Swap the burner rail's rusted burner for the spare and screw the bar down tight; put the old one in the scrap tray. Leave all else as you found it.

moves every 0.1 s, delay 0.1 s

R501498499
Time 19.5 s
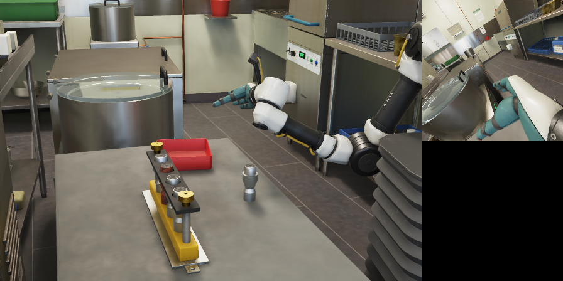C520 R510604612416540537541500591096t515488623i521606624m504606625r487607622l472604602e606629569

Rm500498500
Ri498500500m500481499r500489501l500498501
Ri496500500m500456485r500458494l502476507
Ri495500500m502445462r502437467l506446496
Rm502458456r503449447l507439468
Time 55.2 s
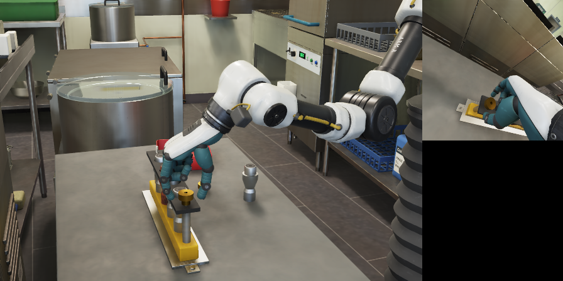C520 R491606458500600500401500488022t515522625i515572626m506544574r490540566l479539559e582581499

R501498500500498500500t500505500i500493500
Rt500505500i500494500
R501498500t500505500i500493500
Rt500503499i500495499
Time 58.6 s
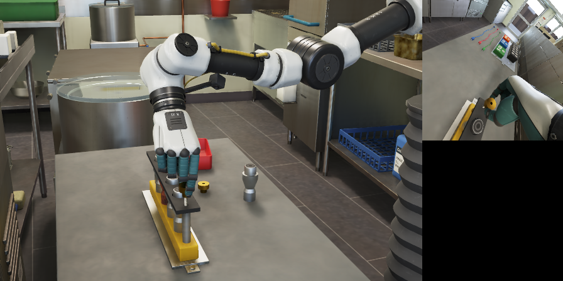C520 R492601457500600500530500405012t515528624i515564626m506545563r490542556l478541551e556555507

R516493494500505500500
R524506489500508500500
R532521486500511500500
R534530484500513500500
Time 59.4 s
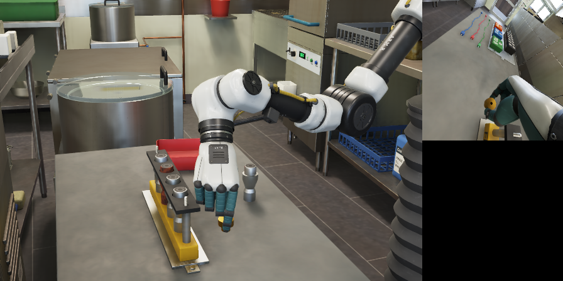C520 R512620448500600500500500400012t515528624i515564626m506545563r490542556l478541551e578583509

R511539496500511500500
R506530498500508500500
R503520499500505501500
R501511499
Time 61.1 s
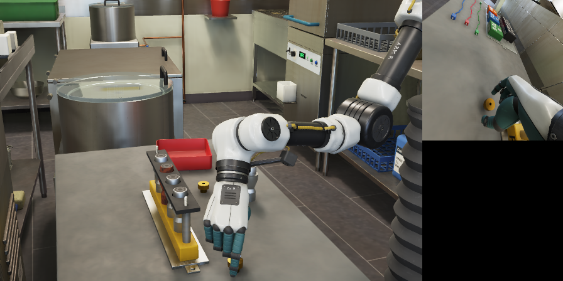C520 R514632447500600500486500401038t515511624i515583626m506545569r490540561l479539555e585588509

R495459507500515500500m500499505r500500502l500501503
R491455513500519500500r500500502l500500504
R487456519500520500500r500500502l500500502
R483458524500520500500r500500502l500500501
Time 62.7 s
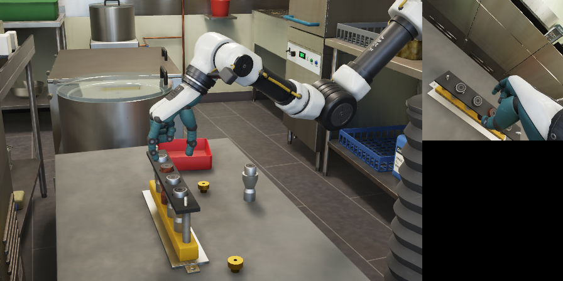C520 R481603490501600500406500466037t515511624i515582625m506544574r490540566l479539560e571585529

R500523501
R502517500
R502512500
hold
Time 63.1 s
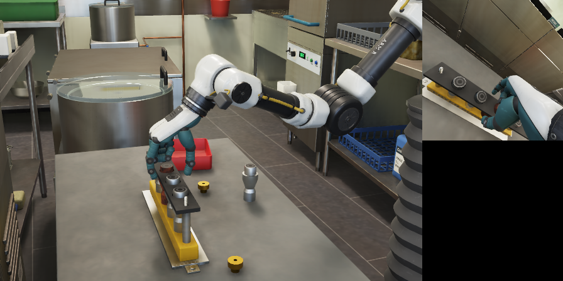C520 R481611490500600500405500469037t515511624i515582625m506544574r490540566l479539560e574587529

hold
hold
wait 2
R500500500t500505500i500495500
R499501500500501500500
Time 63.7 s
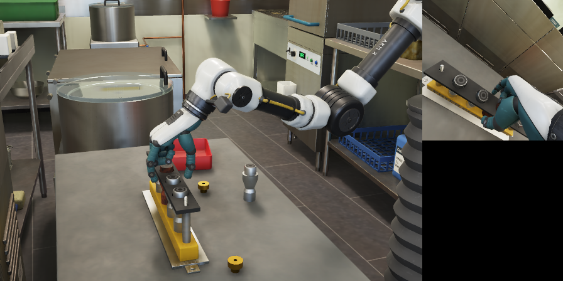C520 R481612490500600500405500469036t515512624i515581625m506544574r490540566l479539560e574587529

R499500500i500495500
Rt500504500i500495500
Rt500504500
Ri500496500
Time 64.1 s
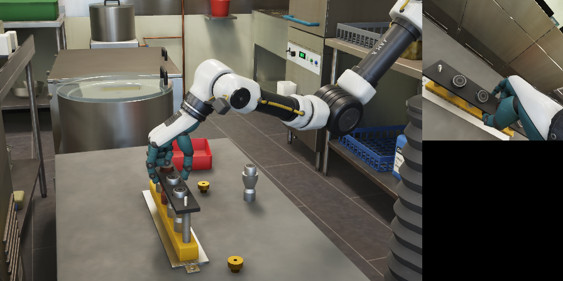C520 R481612490500600500405500470028t515517625i515575625m506544574r490540566l479539560e574587529

Rt500502500i500498500
Rt501508499i501492499m500500498r500500498l500500498
Rt501515497i502485497m500500497r500500497
Rt501517497i502484497m500500497l501500497
Rt501518496i502483496m500500497r500500497
Rt501517497m500500497r500500497l501500497
Rm500500497
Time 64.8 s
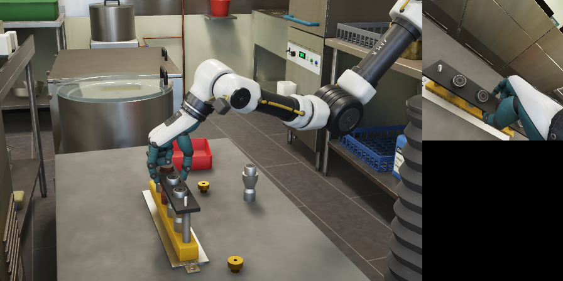C520 R481612490500600500405500470025t515519624i516574625m506544570r490540562l480539557e574587529

R501494500m500500497r500500497l500500498
R501488500m500500497l500500498
R501479500m500500497r500501497l500500498
R502472500
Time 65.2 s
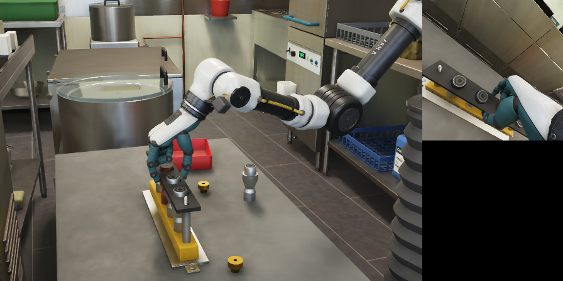C520 R480610491500600500405500470025t515519624i516573625m506544566r491540559l479539554e573586528

R509474502m500501497l500501498
R520484505501500500500r499501499
R532502509502500500500
R540516512502500501500
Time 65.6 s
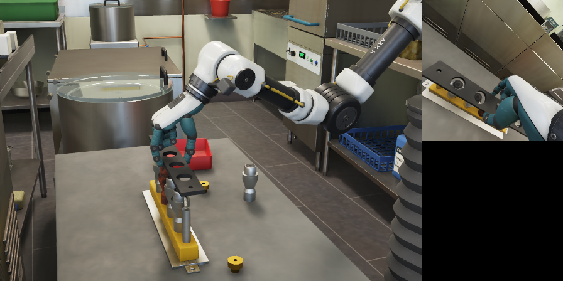C520 R485603492500600501405500470026t515519624i516573625m506545563r490541557l479540552e576588531

R543529513503500501500r500501499l500501499
R541536511
R534542508503500500500
R525545506503500500500
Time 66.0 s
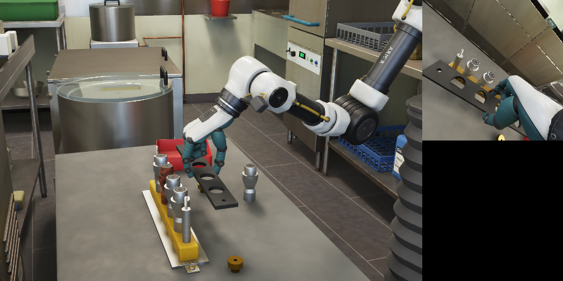C520 R501616497498600504405500470026t515519624i516573625m506545563r490542556l478541551e592598539

R517542504503500500500
R509532502
R504521501
R501514500
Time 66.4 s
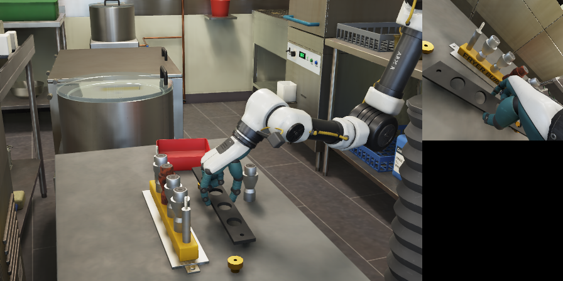C520 R507632499498600507405500470026t515519624i516573625m506545563r490542556l478541551e600601540

R501508500
hold
hold
hold
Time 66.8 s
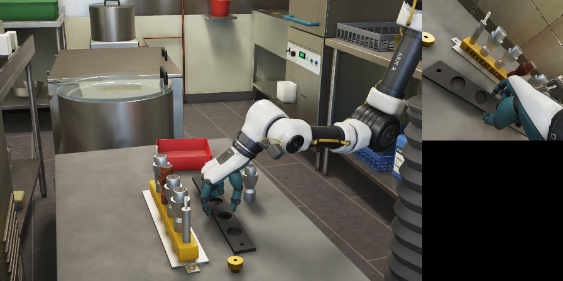C520 R507636499498600507405501470026t515519624i516573625m506545563r490542556l478541551e601601540

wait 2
R500498499
hold
R500498499
hold
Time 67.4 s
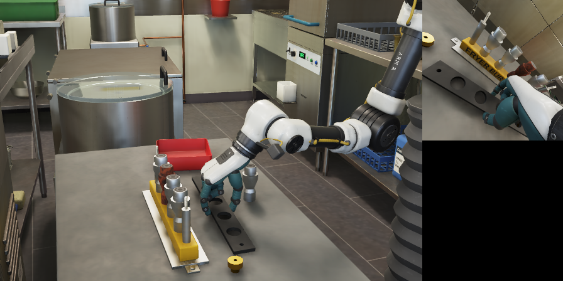C520 R507636499498600507405501470026t515519624i516573625m506545563r490542556l478541551e600601540

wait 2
R501499500t501509499i500491499
Rt500499500i500499500
Rt500498500i500502500
Rt500496500i500504500
Rt500495500i500506500m500499503r500499502l500499501
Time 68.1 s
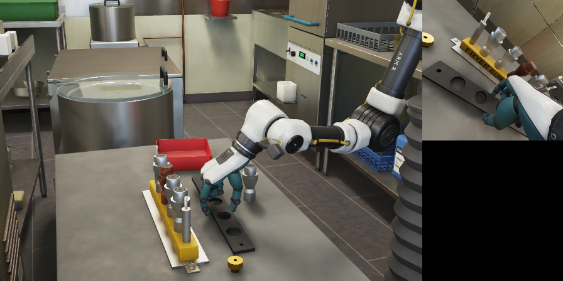C520 R507636499498600507405500470029t515516624i516575625m506545563r490542556l478541551e600601540

R501497499i500506500m500499506r500497503l501497503
R501489499500500501500t500498500i500503500r500499506l500498505
R501481499499501501500m500500506r500499504
R501479501496506503500m500500506r500499503l500500502
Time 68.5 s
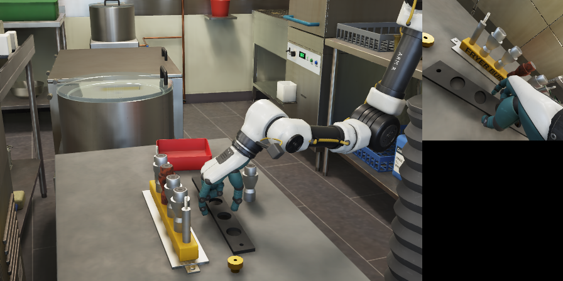C520 R507633499497600507405500470035t515512624i516581625m506544568r490540561l478539555e600601540

R501482501493512504500r500500502l501500502
R500485502491515505500r500500502
R499485501490516505500m500500501r500500502
R498485501489517506500r500500502l500500502
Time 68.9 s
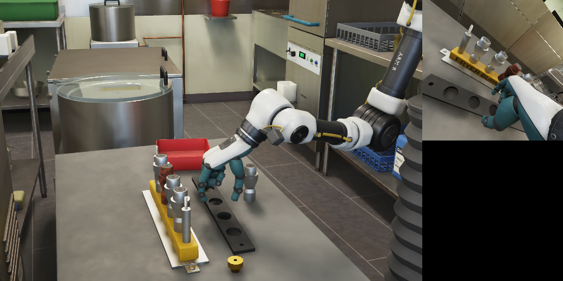C520 R506627499493600498401492487035t515512624i516581625m506544574r490540563l479539557e602601542

R498485500489517506500r500500502
R497485500490516506500
R495485501490516506500l500500501
R494486501490516506500
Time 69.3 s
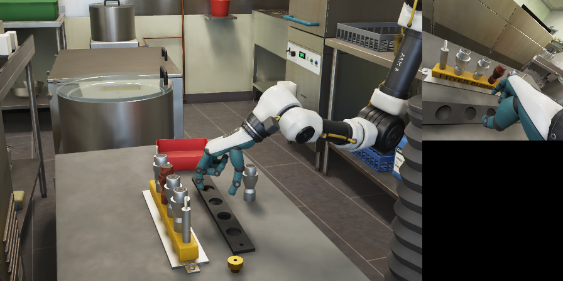C520 R505621499483597485402484512035t515512624i516581625m506543574r490540566l478539559e604602541

R494487501489517506500
R493488500489517505500
R492489500489516505500
R492489500490516506500
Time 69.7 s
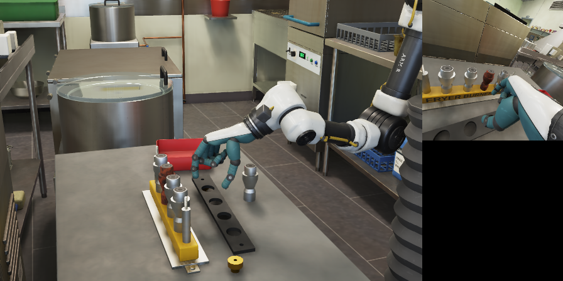C520 R501616499471593476409481537035t515512624i516581625m506543574r490540566l478539559e604602538

R492489500490516506500
R491490500490517506500
R490490500489517506500
R490492500489516506500
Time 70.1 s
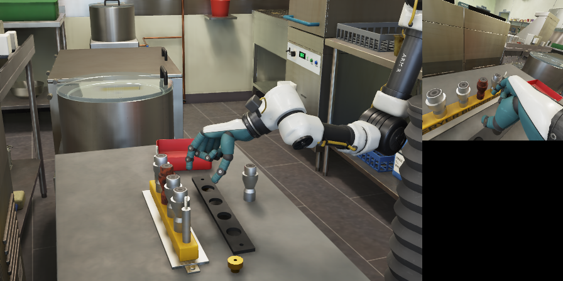C520 R496612499457586471422481560035t515512624i516581625m506543574r490540566l478539559e603602534

R490492500490516506500
R489492499490517505500
R489492499490517505500
R489494499489516506500
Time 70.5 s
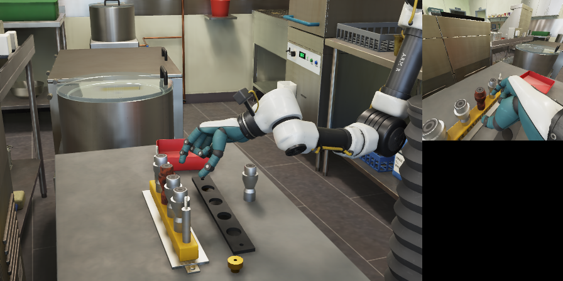C520 R491609499444578470440487579035t515512624i516581625m506543574r490540566l478539559e600600529

R489495500489516506500
R489494500490516506500
R490494499491515505500
R492496499493512504500
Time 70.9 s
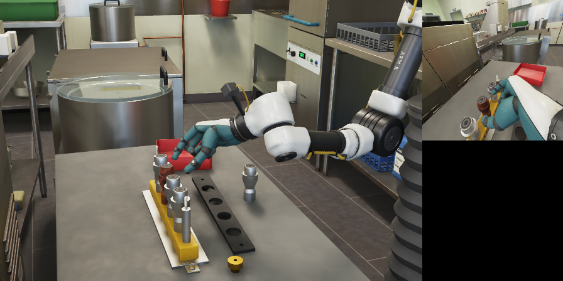C520 R486607499432568474460495591035t515512624i516581625m506543574r490540566l478539559e596598524

R494497499494509503500
hold
hold
R502498500
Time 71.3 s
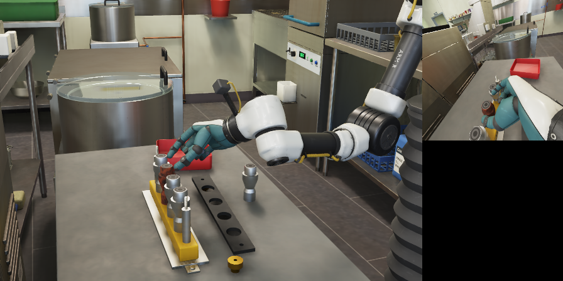C520 R483606499427564476470500595035t515512624i516581625m506543574r490540566l478539559e594597522

hold
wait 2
R498503499t500505500i500495500
R495508498
R494509497t500505500
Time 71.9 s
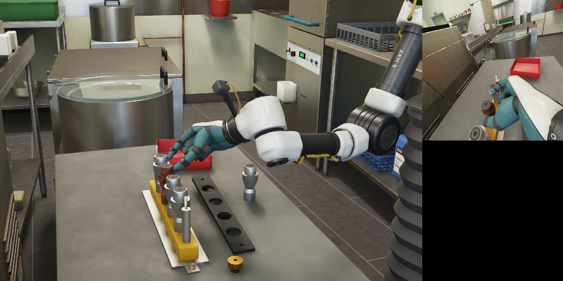C520 R482608499427564476469500595030t515516625i516577625m506543574r490540566l478539559e593597522

R495508497t500504500i500496500
R497505498t500504500i500496500
R498503499t500504500i500496500
Rt500504500i500496500
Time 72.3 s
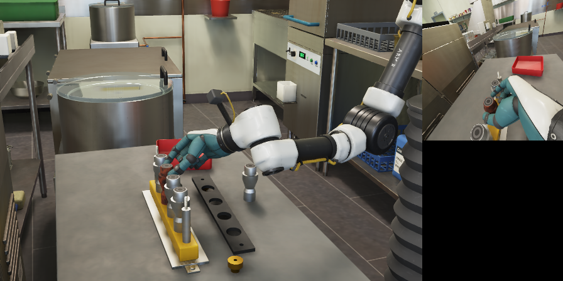C520 R480611498427564476469500595023t515520625i516573625m506543574r490540566l478539559e592596522

Rt500504500i500496500
Rt500505500i500496500
Rt500505500i500496500
Rt499505500i499496500
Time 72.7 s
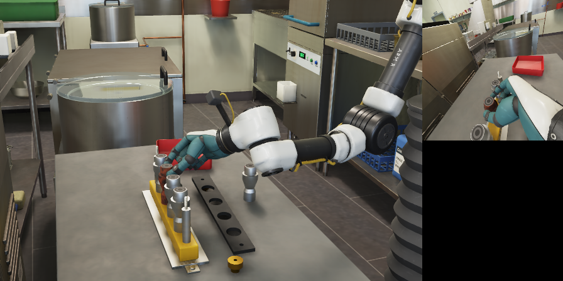C520 R480612498427564476469500595016t515525625i516568625m506543574r490540566l478539559e592596522

Rt499505500i499496500
R501499499t500505500i500501500
Rt501508498i501492498r500501500
Rt503522492i504477492m500500497r500501498l501501498
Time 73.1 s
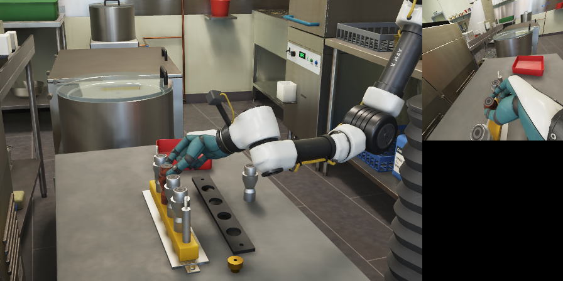C520 R480612498427564476469500595012t515529625i515567625m506544574r490540566l478539559e592596521

Rt504534484i506464483r500500497
Rt504537482i507461481m500500497r500500497l501501497
R501497500m500500497r500500497
R501494500m500500497r500500497l500500498
R501489500m500500497r500500497l500500498
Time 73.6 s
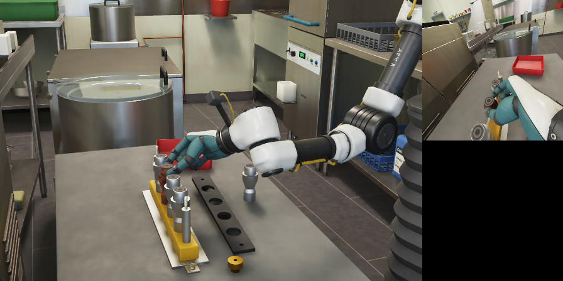C520 R480612498427565476469500595009t515531624i515567625m507544569r490540562l479540556e592596521

R501485500t505536483m500500497r500500497l500500498
R502483500
Rm500500497r500501497l500501498
R503489500501500501500
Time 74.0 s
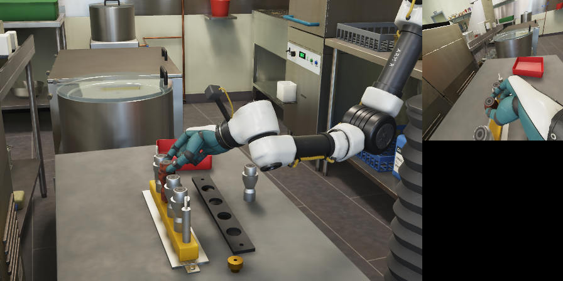C520 R480608498428565476469501595009t513531624i515566625m507544566r491540559l479540554e592596521

hold
Rt508536483m500501498r499501499l500501498
hold
hold
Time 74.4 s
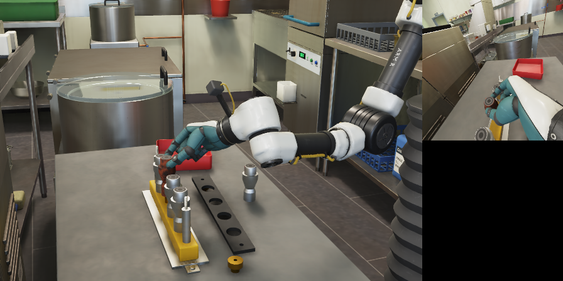C520 R480607498427564477469500595010t514531624i515566625m507545563r490542557l478542551e591595521

Rr500501499
R502493500t505531487i506467486
R502484500500501501500t505526489i505471488r500501499
R502472503500503501500t505524491i505474490
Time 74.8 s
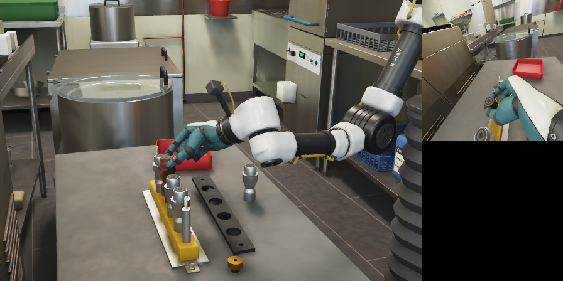C520 R480605498427564477470500595010t514531624i515566625m507545563r490542556l478542551e591595521

R502460507500506500500t504521492i503476491
R502454516500507500500t505520493i501478492
R503454526500508500500t505518494
R503461537500508500500i503480493
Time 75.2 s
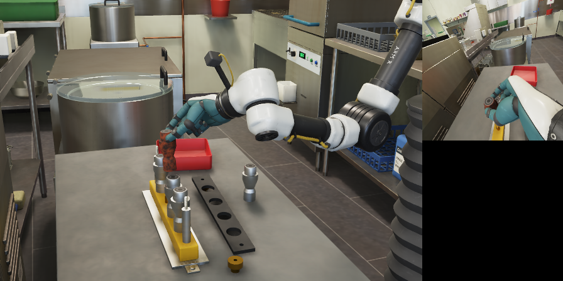C520 R480589504425564484479500598011t515530624i515566625m507545563r490543556l478542551e586593520

R504469545500508501500t503518495i502481494
R504479551501508501500
R505487554501508500500i503482494
R504494555500508500500t503518494
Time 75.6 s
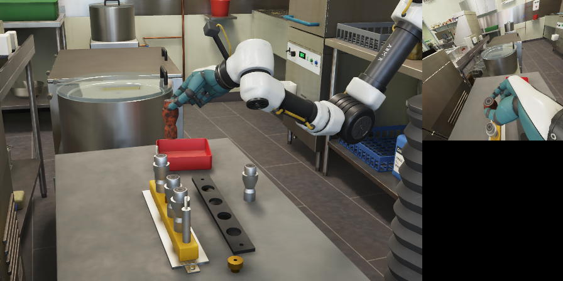C520 R481580525424564493490499599011t515529624i515566625m507545563r490543556l478542551e580592535

R504500554500508501500
R504505554501508501500
R505509553501508500500
R505513552500508500500
